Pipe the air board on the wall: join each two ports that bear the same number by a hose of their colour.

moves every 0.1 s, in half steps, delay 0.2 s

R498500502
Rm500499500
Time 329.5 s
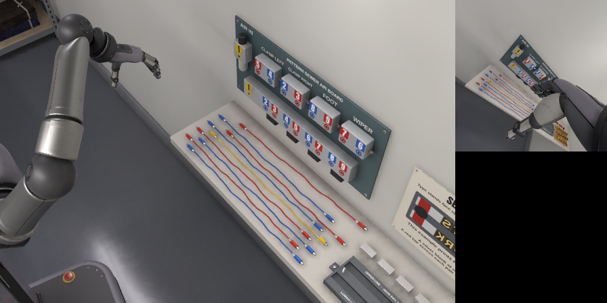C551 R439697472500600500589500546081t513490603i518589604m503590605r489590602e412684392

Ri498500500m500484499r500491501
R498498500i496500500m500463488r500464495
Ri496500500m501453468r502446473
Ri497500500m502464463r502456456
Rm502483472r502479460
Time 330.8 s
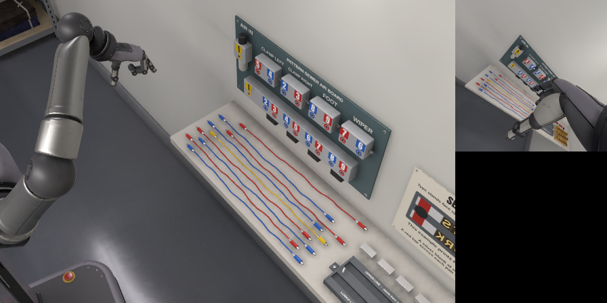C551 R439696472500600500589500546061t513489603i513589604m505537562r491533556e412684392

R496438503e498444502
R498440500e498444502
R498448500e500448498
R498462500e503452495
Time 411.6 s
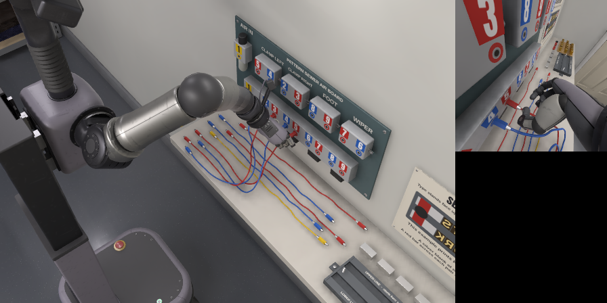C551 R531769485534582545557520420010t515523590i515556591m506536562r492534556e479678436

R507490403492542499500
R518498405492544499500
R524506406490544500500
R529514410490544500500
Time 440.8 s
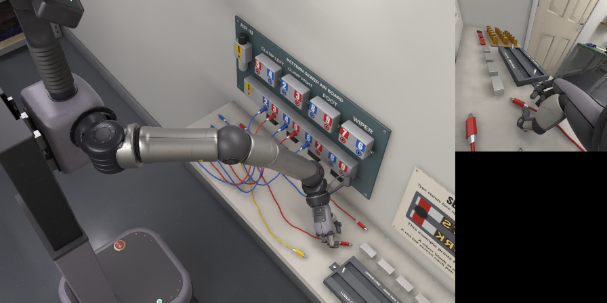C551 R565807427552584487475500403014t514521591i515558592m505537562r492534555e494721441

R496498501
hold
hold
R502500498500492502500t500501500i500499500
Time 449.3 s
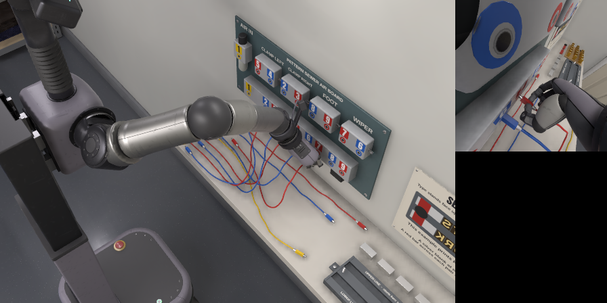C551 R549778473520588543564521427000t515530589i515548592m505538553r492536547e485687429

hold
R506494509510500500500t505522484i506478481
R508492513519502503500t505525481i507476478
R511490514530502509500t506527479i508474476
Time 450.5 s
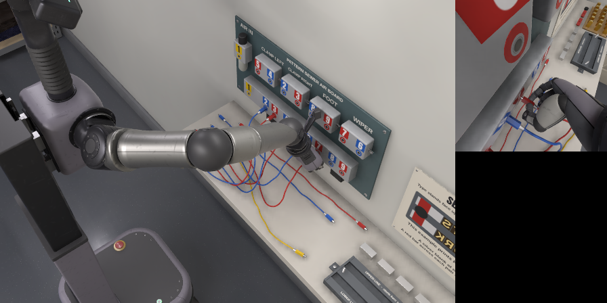C551 R549776475506572569554556437000t512533590i515550593m505538553r492536547e485695416

R508486525475500472500
R508486525470500471500
R506488525470500469500
R506490523473498472500
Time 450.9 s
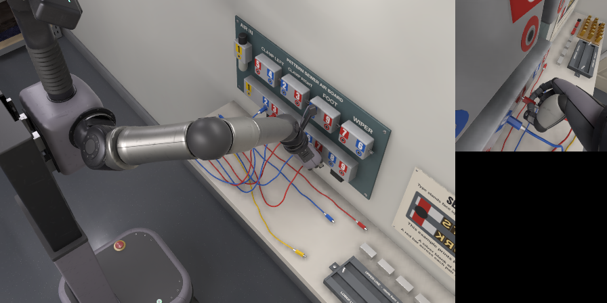C551 R550776475514577562559544432000t511535589i515552593m505538553r492536547e485691420

R506492521477498476500t507522481i509469471
hold
R503490518494498491500
hold
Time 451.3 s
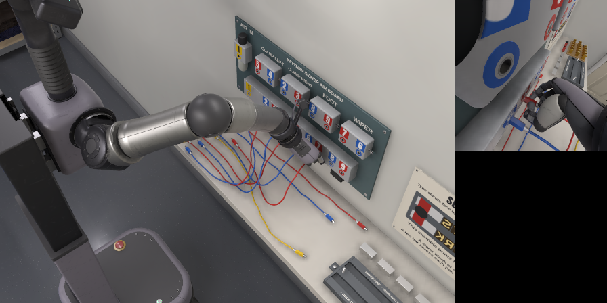C551 R550776476527584548563522426000t512536588i514553593m505538553r492536547e484686432

hold
hold
R504494510
R501496504500496498500t507521483i508469473
R500498502t505515489i506473480m500500502r500499502
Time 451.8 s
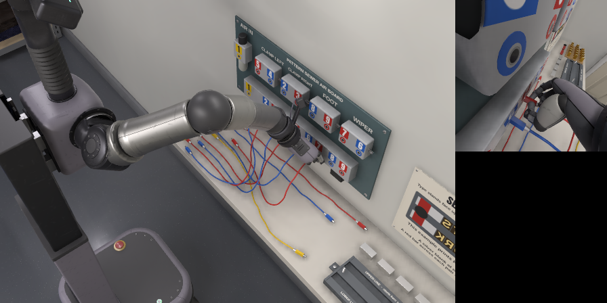C551 R550776476527584547563521426000t512536588i514554593m505538553r492536547e484686433

R498498500t503501499i503487492m500499506r500499504
Rt502490503i501499498r500497506
Rt502489503i500502498m500500505r500498506
R496490503t501489502m500500505r500499505
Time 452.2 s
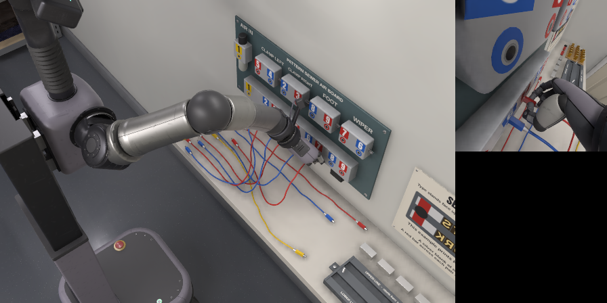C551 R550776475527584547564521426000t514534588i515552593m505537556r492535550e484685432

R491486495t500494501i499502499
R478476479t499499500
R465466462500500498500
R453456439499500496500i500499501
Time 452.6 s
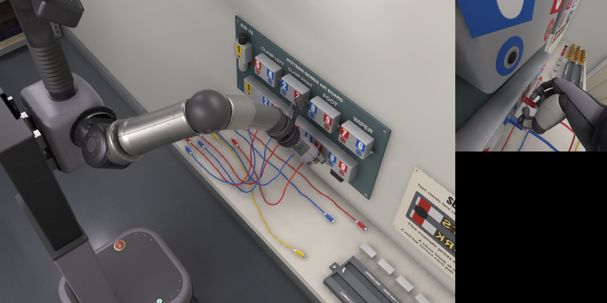C551 R550775475527584548565521427010t515523591i515555591m505536562r492533555e484685431

R446454422499498494500t500501500
R449466407496498490500
R463486403496496489500
R484518411496496487500e474510435
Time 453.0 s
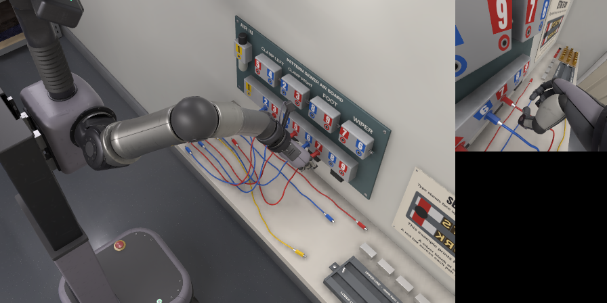C551 R542768465529583547566519427008t514524591i515555592m505536562r492533556e478679421

R505548424496496487500e501530459
R521576446496496487500
R531596468496496487500
R533608490496496487500
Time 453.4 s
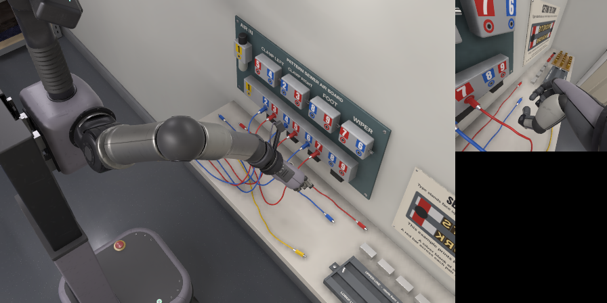C551 R540772450534582546569512428008t514525591i515554592m505536562r492533556e472680409

R531614503496496487500
R526612512496496487500
R521604517496496489500
R515582516498498490500
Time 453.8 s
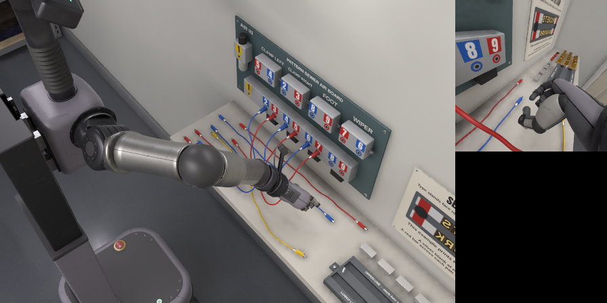C551 R547793448540580545571504430008t514525591i515554592m505536562r492533556e483701406

R509558515
R504530510
R501512506
hold
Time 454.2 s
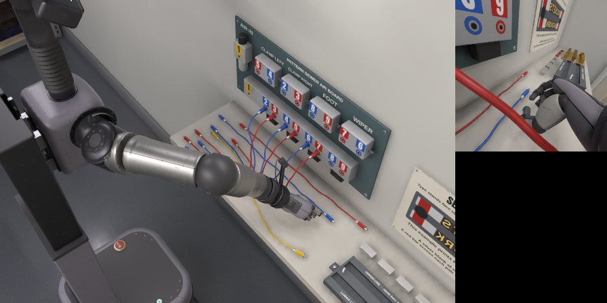C551 R549804450542579545572500431008t514525591i515554592m505536562r492533556e487710410

hold
hold
R505500505t500504500i501494500
R512504510
R522510519i501494500
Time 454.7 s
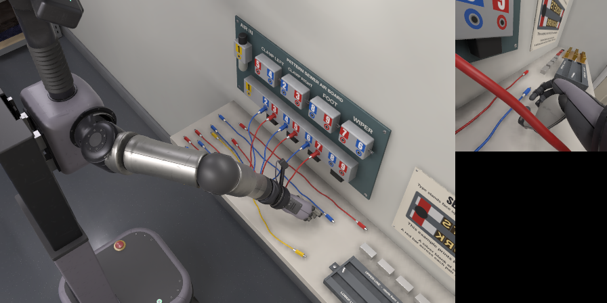C551 R549805450543579545572500431008t514525591i515554592m505536562r492533556e488711412

R527514526i500494500
R532516529t500501500i500494500
R532516529t500502500i501495499
R527518524t500504500
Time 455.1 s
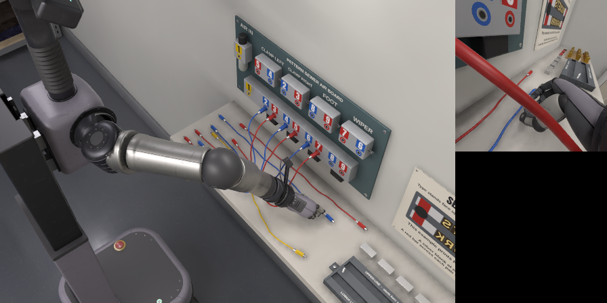C551 R553807453543579545572500431000t514529591i515547592m505536562r492533556e490712416

R517522517t500504500
R508522509t500505500
R500518502t500505500
R493510495t500503498i500497498
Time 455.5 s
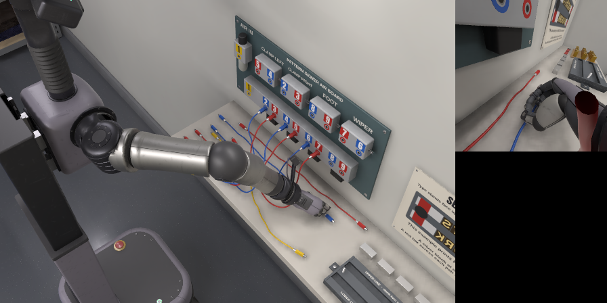C551 R557811457542579545572500431000t514532591i516543592m505536562r492533556e492715423

R484504489t501506496i501493496m500500497r500500497
R472502477t501502498i501496498
R460500468t501507496i501493496m500500497
R453500464t503517488i504484487m500500497r500500498
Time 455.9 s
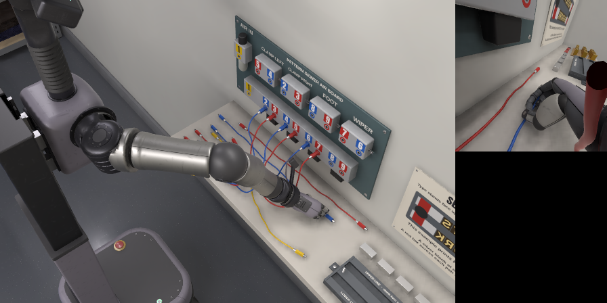C551 R556813456543579545572500431000t514534590i516542591m505536561r492533554e492717424

R451498462t504522483i503480482
R454496468t503515489i502486487m500500499
R460492470t502500498i500500497m500500503r500500502
R473478483t501490500i498513500m500500505r500500504
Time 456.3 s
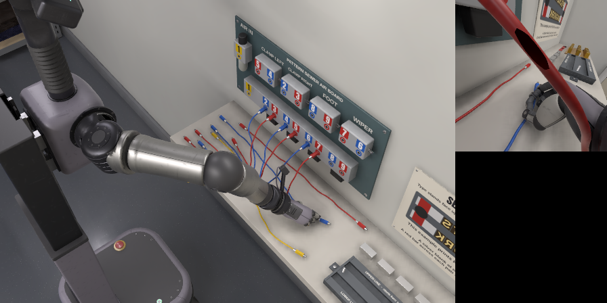C551 R549812450543579545572500431000t514535590i517541591m505537558r492533552e490716417

R486464492t501489501i498514501m500500502
R496456501m500500502
R500460502t500495501
R500474500
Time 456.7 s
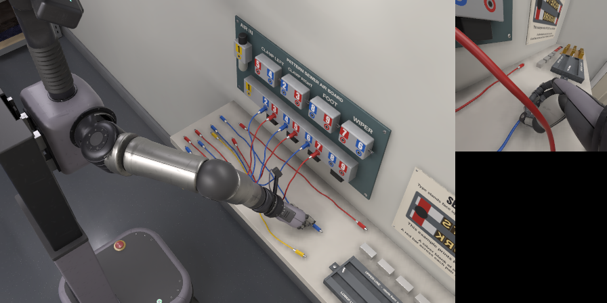C551 R545809447542579545572500431005t515527590i515553591m505536561r492533555e487714410

hold
hold
hold
R498496500498504500500t499496500i499504500
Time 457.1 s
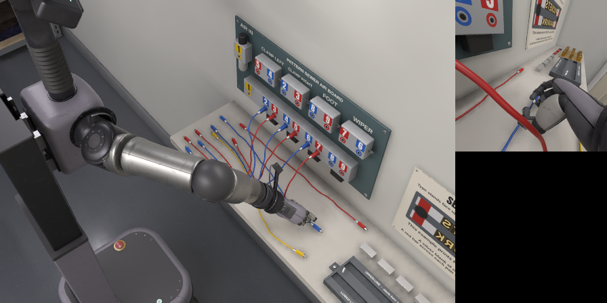C551 R545805447542579545572500431010t515524591i515556592m505536562r492533555e486711407

R498496500498510500500
R498494498498520502500
R497494496498528502500t500499500i500501500e509500519
R497494492499536504500
R494496489499540504500
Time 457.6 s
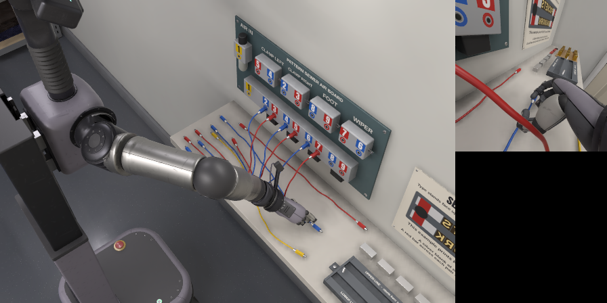C551 R545804446545579541567500426015t514520591i514559592m505536562r492533555e486710409

R494496489499542504500
R494498489499544504500
R496498490499544504500
R496498490499544504500
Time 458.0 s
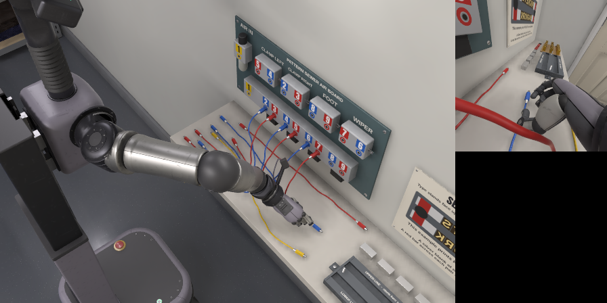C551 R544804444552581528545501411015t514520590i514559592m505536562r492533555e489710414

R496498490499542504500
R496498490497542505500
R496500489497542505500
R494500491499542504500
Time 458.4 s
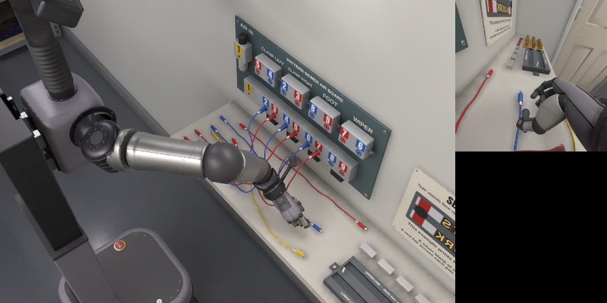C551 R544804442555582515524502403015t514520590i514559592m505536562r492533555e490710418

R494500491499542504500
R494500491499540504500
R496502490499538504500
R497502492498532502500
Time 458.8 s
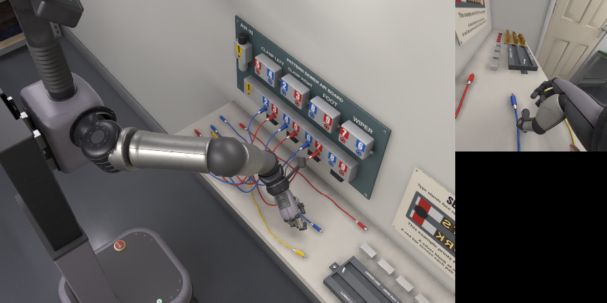C551 R544804439554584501499501400015t514520590i514559592m505536562r492533555e492712423

R497502492498524502500
R497502494498516500500
hold
hold
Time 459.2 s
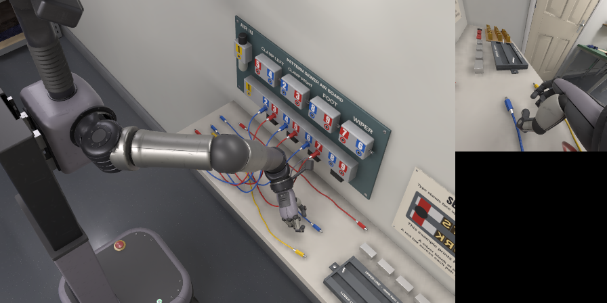C551 R543805437552585490481500402015t514520590i514559592m505536562r492533555e493714427

hold
R516508499500494500500
R533518500500488500500
R547526500500484502500
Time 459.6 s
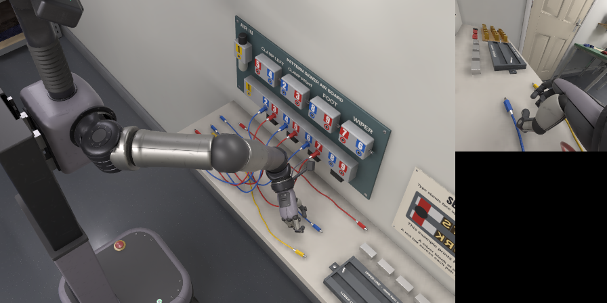C551 R543805437552585489479500402015t514520590i514559592m505536562r492533555e493714428

R547530500500484500500
R533530500500488500500
R516528499
R502518502
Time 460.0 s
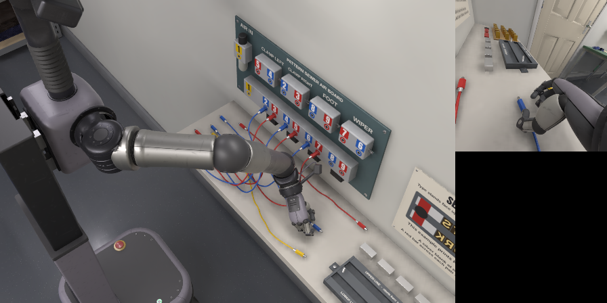C551 R551810437552585493487500401015t514520590i514559592m505536562r492533555e494718431

hold
hold
R498500500t500504500i500496500
Rt500505500i500495500
hold
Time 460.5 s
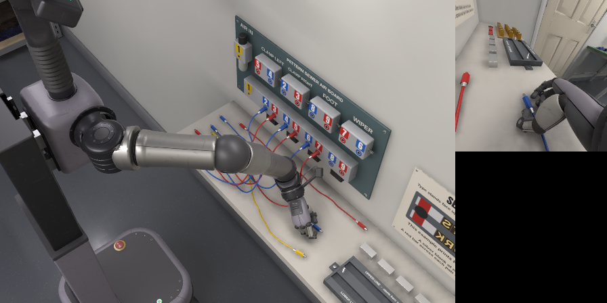C551 R552813437552585494489500401015t514520590i514559591m505536562r492533555e494721433

Ri501495500
Ri501495500
Rt500502500
Rt500502499i501497499
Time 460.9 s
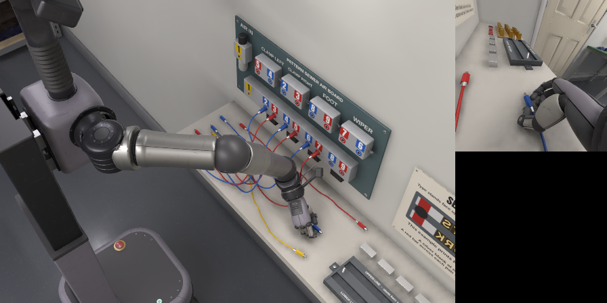C551 R552813437552585494489500401008t515524590i515554591m505536562r492533555e494721433

Ri500498498m500500499r500500499
Rt500504498i500496498m500500498r500501498
Rt500503499
R498496500t500504499m500500498r500500498
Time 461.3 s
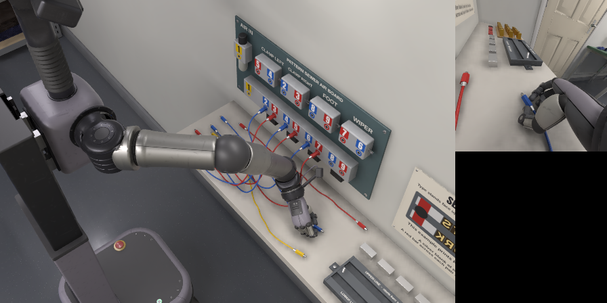C551 R552813437552585494489500401006t515525590i516551591m505536562r492533555e494721432

R498484500t500504499i500496499m500500498r500500498
R496470499t501505499i501495499m500500497r500500498
R489458494t501505498i501495498r500500498
R482456489t501506498i501494498m500500498r500500498
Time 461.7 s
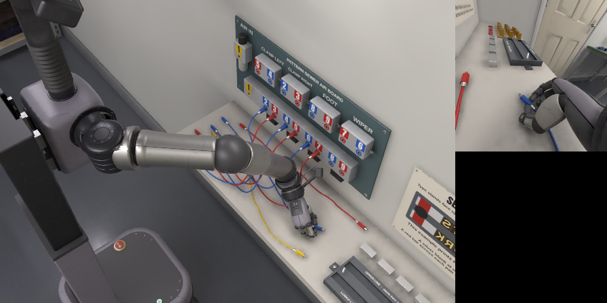C551 R552813437552585494489500401002t515528589i515549590m505536559r492534553e494721432

R484468489t500507497i501493497m500500498
Rt500508497r500501498
Rt501509496i502492496m500501498
Rt502510495i502491495r500501498
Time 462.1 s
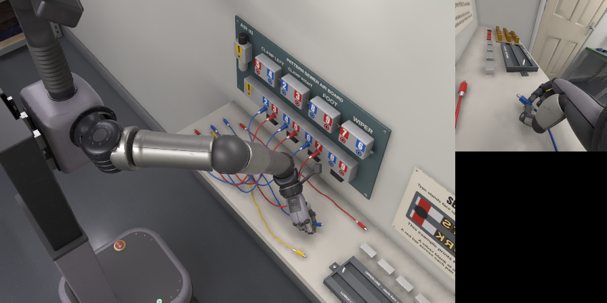C551 R550806436552585494489500401001t515528590i515547591m505536557r492534550e493715428

Rt502511495i502490495m500501498
hold
hold
Ri498490493m500500499r500501499
